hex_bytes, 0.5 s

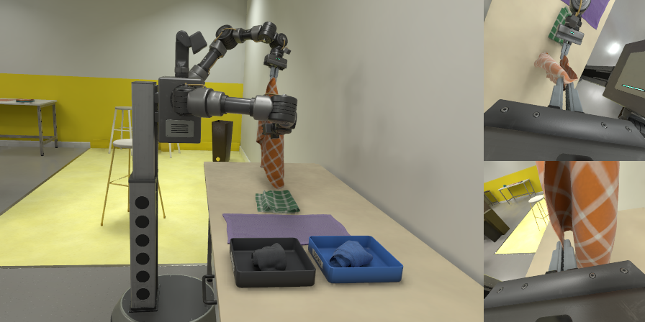R 137 285 1926, -30 34 89, 95 2 32, 2. L 159 29 2025, -10 92 -37, -92 -23 -31, 7. Base. Camera 1385, 1 22 98, 100 -5 0

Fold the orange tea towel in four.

8E673B5E379B52A85EFFF69D85B7D88C17D851BF46800800800
